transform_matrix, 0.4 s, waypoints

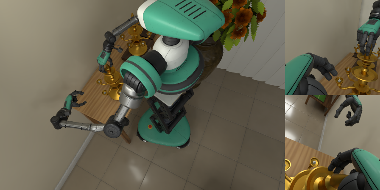R 386 165 1060, -1 0 -100, 0 100 0, 43, tips 15 18 124, 24 76 125, 6 76 125, -10 40 66, -21 39 60. L 349 423 1055, -9 -74 -67, -85 41 -34, 43, tips 15 -17 124, 24 -76 126, 7 -75 126, -10 -40 66, -21 -39 60. Base. Camera -317 461 2022, 36 -28 -89, -74 -67 -9
right matrix: -1.000 0.001 -0.006 0.386 0.001 1.000 -0.004 0.165 0.006 -0.004 -1.000 1.060; gripper: 0.043; thumb: 0.015 0.018 0.124; index: 0.024 0.076 0.125; middle: 0.006 0.076 0.125; ring: -0.010 0.040 0.066; little: -0.021 0.039 0.060
left matrix: -0.524 -0.847 -0.091 0.349 -0.536 0.411 -0.737 0.423 0.661 -0.337 -0.670 1.055; gripper: 0.043; thumb: 0.015 -0.017 0.124; index: 0.024 -0.076 0.126; middle: 0.007 -0.075 0.126; ring: -0.010 -0.040 0.066; little: -0.021 -0.039 0.060
base: 0.000 0.000 0.000

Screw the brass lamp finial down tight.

right matrix: -1.000 0.019 -0.006 0.388 0.019 1.000 -0.004 0.165 0.006 -0.004 -1.000 1.061; gripper: 0.023; thumb: 0.015 0.029 0.124; index: 0.024 0.063 0.125; middle: 0.006 0.064 0.125; ring: -0.010 0.041 0.066; little: -0.021 0.039 0.059
left matrix: -0.524 -0.847 -0.091 0.349 -0.536 0.411 -0.737 0.423 0.662 -0.337 -0.670 1.055
base: 0.000 0.000 -0.001
